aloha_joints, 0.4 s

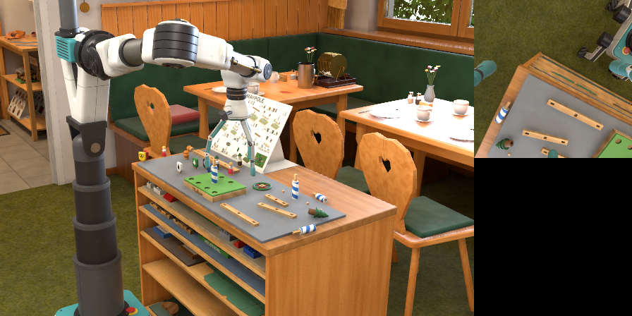R joints 11 104 -25 122 -85 71 117, 321 -401 1020, 0 0 -100, 0 100 0, 160, tips 0 -86 200, 75 43 200, -75 43 200. Torso joints 451. Base. Camera -611 -1857 1628, 51 80 -32, 84 -54 0
[0.188, 1.819, -0.430, 2.133, -1.488, 1.242, 2.044, 0.92, 0.000, -0.086, 0.200, 0.075, 0.043, 0.200, -0.075, 0.043, 0.200, 0.451, 0.000, 0.000, 0.000]

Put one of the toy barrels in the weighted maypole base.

[0.183, 1.812, -0.432, 2.132, -1.499, 1.238, 2.047, 0.74, 0.000, -0.069, 0.200, 0.061, 0.035, 0.200, -0.061, 0.035, 0.200, 0.451, 0.000, 0.000, 0.000]
